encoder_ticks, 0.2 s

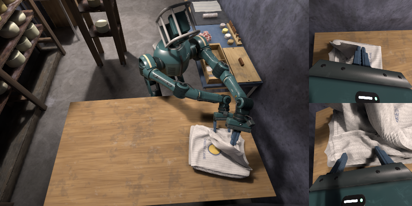R joints 97 -16 -116 52 -117 80 104, 625 50 58, 66 -36 -66, -48 -88 0, 83. L joints 100 -9 -64 17 -97 59 -18, 736 -48 250, 56 -50 -66, -66 -75 0, 2. Torso joints 276. Base. Camera 786 -506 1060, -48 21 -85, 45 89 -3
3147,1861,729,2637,720,2960,3237,83,3181,1943,1325,2236,943,2722,1839,2,276,0,0,2048

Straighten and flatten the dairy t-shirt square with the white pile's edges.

3148,1862,731,2645,722,2963,3244,83,3182,1942,1326,2233,944,2722,1836,0,276,0,0,2048
